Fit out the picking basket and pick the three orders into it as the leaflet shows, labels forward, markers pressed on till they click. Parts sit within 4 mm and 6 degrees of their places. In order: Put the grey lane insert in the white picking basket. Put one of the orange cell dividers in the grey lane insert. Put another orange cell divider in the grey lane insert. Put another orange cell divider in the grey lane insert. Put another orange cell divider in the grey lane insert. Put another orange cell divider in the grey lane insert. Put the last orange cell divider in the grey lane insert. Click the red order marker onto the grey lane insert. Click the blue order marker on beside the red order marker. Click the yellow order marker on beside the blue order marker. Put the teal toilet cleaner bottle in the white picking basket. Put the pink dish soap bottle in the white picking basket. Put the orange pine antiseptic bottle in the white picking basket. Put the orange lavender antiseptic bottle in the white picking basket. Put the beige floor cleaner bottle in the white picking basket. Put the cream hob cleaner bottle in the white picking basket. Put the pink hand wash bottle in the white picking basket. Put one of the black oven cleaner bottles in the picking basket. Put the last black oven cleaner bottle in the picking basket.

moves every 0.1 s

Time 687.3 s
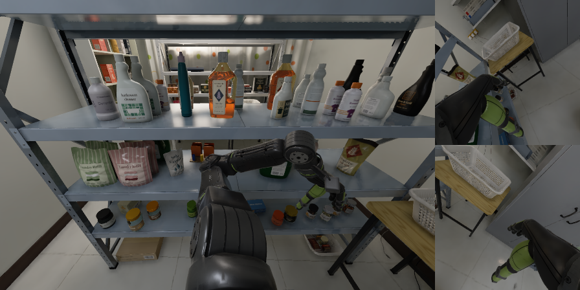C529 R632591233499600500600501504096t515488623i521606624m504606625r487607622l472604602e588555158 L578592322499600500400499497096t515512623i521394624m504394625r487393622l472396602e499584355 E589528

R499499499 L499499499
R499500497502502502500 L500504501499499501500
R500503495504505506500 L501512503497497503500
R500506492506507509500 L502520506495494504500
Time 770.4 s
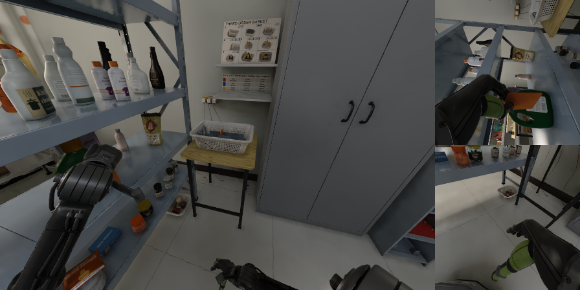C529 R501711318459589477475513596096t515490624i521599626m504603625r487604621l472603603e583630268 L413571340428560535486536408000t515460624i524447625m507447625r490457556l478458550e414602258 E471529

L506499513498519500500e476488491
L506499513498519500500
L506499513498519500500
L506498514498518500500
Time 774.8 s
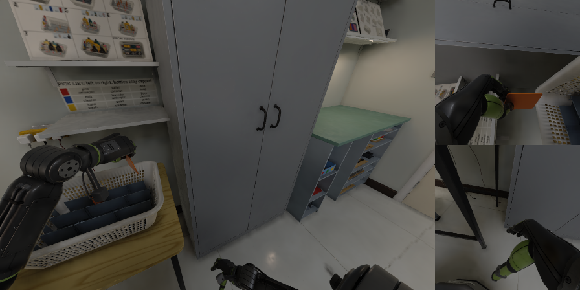C529 R501710317459589477475513596096t515490624i521599626m504603625r487604621l472603603e584630267 L422570356461563567431528433000t515460624i524447625m506447625r490457556l478458550e403592255 E471529

hold
hold
hold
hold
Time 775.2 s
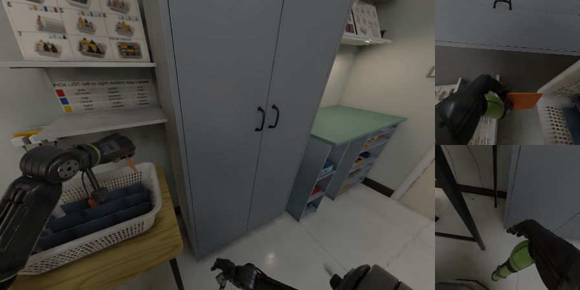C529 R501710318459589478475513596096t515490624i521599626m504603625r487604621l472603603e584630268 L421570356461563567431528433000t515460624i524447625m506447625r490457556l478458550e403592256 E471529

hold
hold
hold
hold
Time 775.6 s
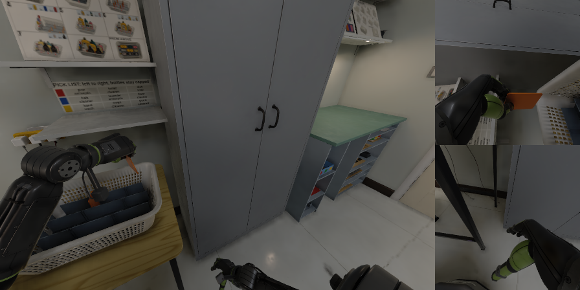C529 R501710318459589477475513596096t515490624i521599626m504603625r487604621l472603603e583630268 L421570357461563567431528433000t515460624i524447625m506447625r490457556l478458550e403592256 E471529

L492501498498504500500i498507497m499508496
L484504499496509501500
L477506499495512501500
L474507498493514501500
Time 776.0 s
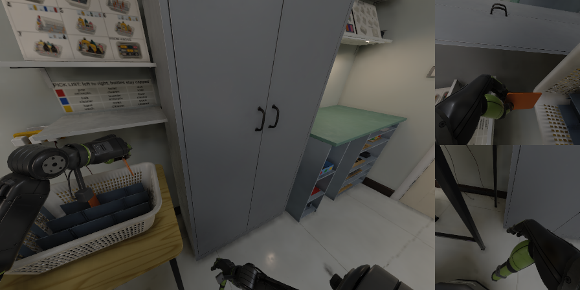C529 R501710318459589478475513596096t515490624i521599626m504603625r487604621l472603603e583630268 L416573357468567567423524440000t515460624i523447625m505447625r490457556l478458550e399589254 E471529

L472509498493516501500
L472511500493516501500
L475517503494513501500
L479523507496511501500
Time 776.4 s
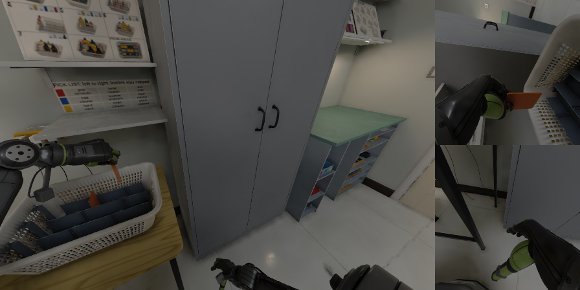C529 R501710318459589478475513596096t515490624i521599626m504603625r487604621l472603603e584630268 L404579357482573566411517457000t515460624i523447625m505447625r490457556l478458550e397583254 E471529

L484528510497507501500
L488530511498503501500
L491530511
L493529511500500500500
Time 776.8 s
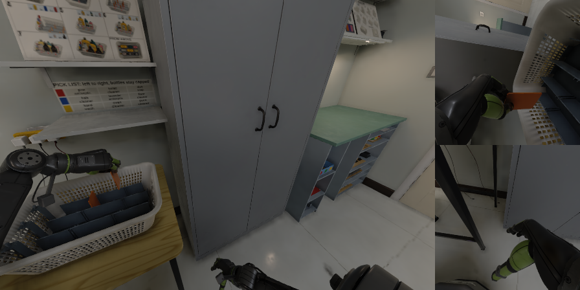C529 R501710318459589478475513596096t515490624i521599626m504603625r487604621l472603603e584630268 L399592362486575565408515463000t515460624i523447625m505447625r490457556l478458550e400583258 E471529

L494526510
L495521508
L498512504
hold
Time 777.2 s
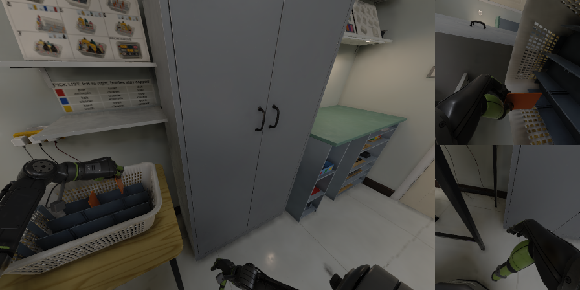C529 R501710318459589478475513596096t515490624i521599626m504603625r487604621l472603603e584630268 L397602366487575565408516463000t515460624i523447625m505447625r490457556l478458550e403583260 E471529

L500499499
hold
hold
L501500499499502501500
L502502498498503501500
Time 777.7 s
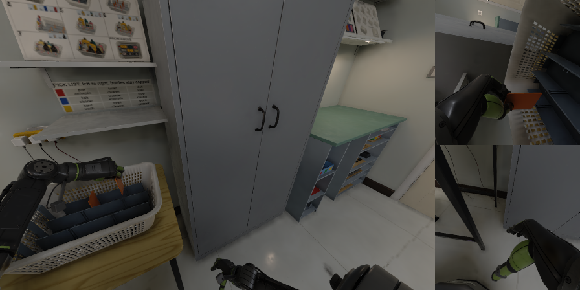C529 R501710318459589478475513596096t515490624i521599626m504603625r487604621l472603603e584630268 L397602366487575564408515464000t515460624i523447625m505447625r490457556l478458550e403583261 E471529

L502503498499502501500
L502504498499501501500
L501504498
L500504499
